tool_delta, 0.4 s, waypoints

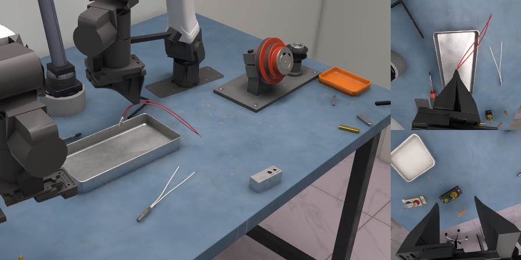R -237 630 764, 1 100 3, 82 -3 57, 75. L -81 637 1105, 0 100 1, 49 1 -87, 0. Camera 751, 3 54 84, 100 -5 0

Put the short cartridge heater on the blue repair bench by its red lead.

L502498500
